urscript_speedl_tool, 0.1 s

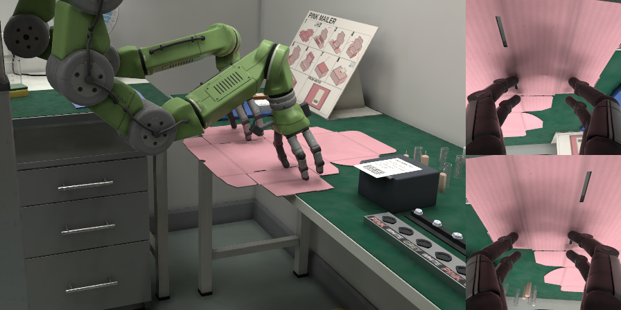R 164 504 1408, 31 95 6, -36 6 93, 79, tips 18 -48 147, 18 47 146, -18 48 147, -18 -48 147. L 45 504 1703, 27 95 18, -39 -6 92, 80, tips 18 48 147, 18 -48 146, -18 -48 147, -18 47 147. Base. Camera 1281, 1 32 95, 100 -2 0

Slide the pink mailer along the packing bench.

speedl(in_tool([0.000, 0.000, 0.000, 0.00, 0.00, 0.00]), a=5) # right
rq_move(94) # right
set_thumb([0.000, 0.000, 0.000]) # right
set_index([0.000, 0.000, 0.000]) # right
set_middle([0.000, 0.000, 0.000]) # right
set_ring([0.000, 0.000, 0.000]) # right
speedl(in_tool([0.000, 0.000, 0.000, 0.00, 0.00, 0.00]), a=5) # left
rq_move(94) # left
set_thumb([0.000, 0.000, 0.000]) # left
set_index([0.000, 0.000, 0.000]) # left
set_middle([0.000, 0.000, 0.000]) # left
set_ring([0.000, 0.000, 0.000]) # left
set_base([0.000, 0.000, 0.00])
